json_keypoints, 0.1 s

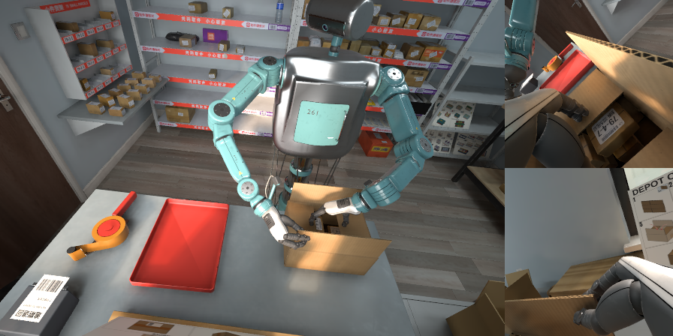R 606 -93 196, 2 91 -42, 100 -2 -1, 0, tips 16 37 125, 22 49 125, 6 50 125. L 488 21 126, 0 0 -100, 4 100 0, 96, tips 16 9 122, 21 -106 124, 4 -107 125. Base. Camera 1002 -263 797, -75 -1 -66, -7 100 6
{"right": {"points": [603.6, -202.1, 247.0, 595.8, -93.2, 196.3, 615.8, -93.6, 196.2], "thumb": [15.5, 37.2, 124.5], "index": [21.8, 49.4, 125.4], "middle": [6.0, 50.3, 125.2]}, "left": {"points": [487.4, 20.0, 245.8, 489.8, 78.5, 126.1, 485.4, -37.4, 125.5], "thumb": [15.7, 8.6, 122.5], "index": [21.2, -105.8, 124.2], "middle": [3.7, -106.7, 124.6]}, "base": [0.0, 0.0, 0.000]}

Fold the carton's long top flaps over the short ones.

{"right": {"points": [602.6, -202.2, 246.9, 595.3, -93.2, 196.4, 615.3, -93.6, 196.5], "thumb": [18.2, 63.5, 112.9], "index": [19.3, 31.6, 116.7], "middle": [5.3, 41.3, 120.5]}, "left": {"points": [487.8, 21.2, 243.9, 489.8, 79.6, 124.1, 485.5, -36.3, 123.7], "thumb": [16.0, 7.8, 122.7], "index": [21.1, -105.3, 124.4], "middle": [3.7, -107.7, 125.6]}, "base": [0.0, 0.1, 0.000]}
